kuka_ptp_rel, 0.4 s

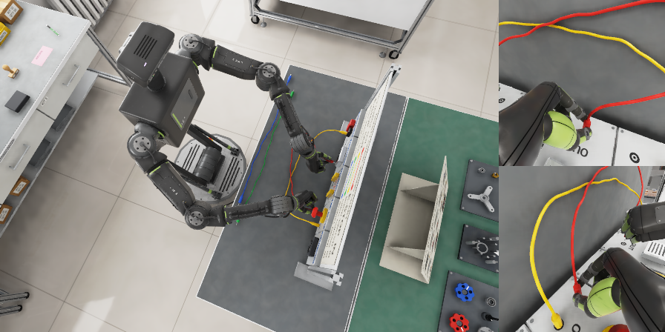R joints 66 30 -63 66 72 -49 -91, 698 -169 77, 76 -16 -62, -8 93 -35, 2, tips 12 35 124, 16 58 126, 6 45 65, -10 42 58, -22 41 53. L joints 81 5 -93 54 58 -61 -71, 691 56 75, 75 46 -47, 10 63 77, 2, tips 13 -34 125, 16 -56 127, 7 -44 66, -10 -42 59, -22 -41 53. Torso joints 439. Base. Camera 605 -412 1290, -17 26 -95, 93 36 -7

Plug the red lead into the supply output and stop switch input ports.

R: GRIP(0.6)
L: GRIP(0.0)
